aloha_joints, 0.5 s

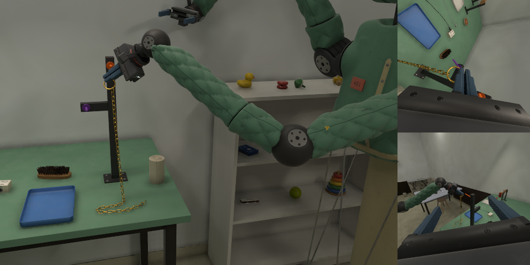R joints 156 13 123 112 -86 -100 33, 617 -634 604, 80 60 -7, 60 -78 18, 110. L joints 71 -7 -48 70 -141 67 84, 968 -341 436, 58 -58 -57, 15 -61 77, 3. Torso joints 712. Camera 1262 897 707, -43 -84 -34, -90 44 3
[1.231, -0.128, -0.832, 1.222, -2.465, 1.164, 1.460, 0.02, 2.720, 0.226, 2.139, 1.952, -1.505, -1.745, 0.573, 1.00, 0.712]

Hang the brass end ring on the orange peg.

[1.310, -0.152, -0.871, 1.193, -2.443, 1.178, 1.886, 0.00, 2.720, 0.226, 2.140, 1.952, -1.505, -1.745, 0.573, 1.00, 0.712]
